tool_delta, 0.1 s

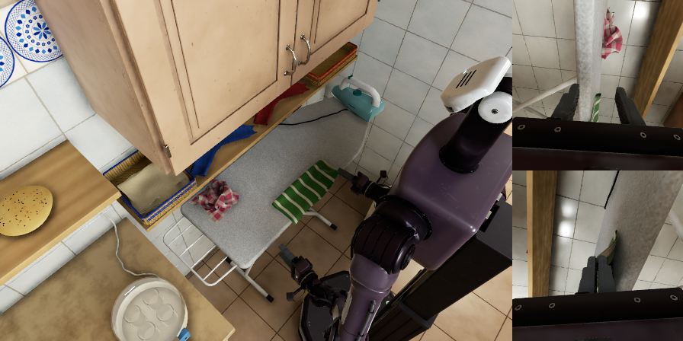R 331 1214 862, -73 7 68, 26 95 19, 2. L 78 1243 525, -60 10 79, -6 -99 8, 50. Base. Camera 2140, -1 81 58, 100 2 0

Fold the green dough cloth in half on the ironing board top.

R497484502501500485498 L500500500 B500500500
